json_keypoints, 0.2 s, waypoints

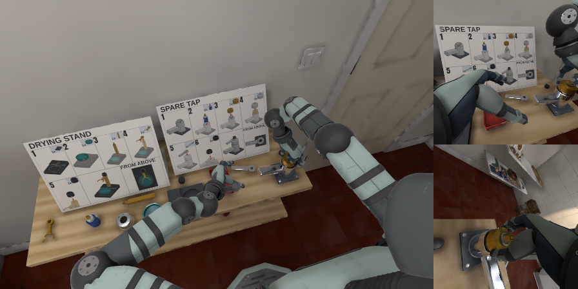R 493 -160 109, 0 2 -100, -80 -60 -1, 44, tips 12 11 105, 21 67 106, 6 67 105, -8 36 47. L 464 68 164, 9 -76 -65, -99 -12 1, 80, tips 13 7 104, 20 -85 105, 5 -86 105, -8 -34 55. Base. Camera 109 218 909, 55 -13 -83, -28 -96 -3
{"right": {"points": [493.1, -162.5, 229.1, 518.3, -140.8, 109.4, 467.3, -179.0, 108.8], "thumb": [12.3, 10.8, 104.6], "index": [20.8, 66.6, 105.5], "middle": [5.5, 67.5, 105.4], "ring": [-8.2, 35.9, 46.8]}, "left": {"points": [453.4, 159.1, 241.2, 414.1, 62.0, 164.1, 513.6, 74.5, 163.0], "thumb": [12.5, 7.2, 104.0], "index": [20.1, -85.5, 105.3], "middle": [4.9, -85.9, 104.9], "ring": [-8.3, -33.8, 55.2]}, "base": [0.0, 0.0, 0.000]}

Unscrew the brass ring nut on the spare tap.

{"right": {"points": [492.9, -161.2, 228.6, 513.4, -144.9, 109.0, 474.1, -173.7, 108.3], "thumb": [12.3, 25.8, 102.5], "index": [18.8, 57.6, 104.5], "middle": [5.5, 58.5, 103.5]}, "left": {"points": [453.4, 159.2, 241.2, 414.2, 62.1, 164.1, 513.7, 74.5, 163.0], "thumb": [12.6, 7.2, 104.1], "index": [20.0, -86.0, 105.3], "middle": [5.6, -86.5, 105.0], "ring": [-8.3, -33.9, 54.9]}}
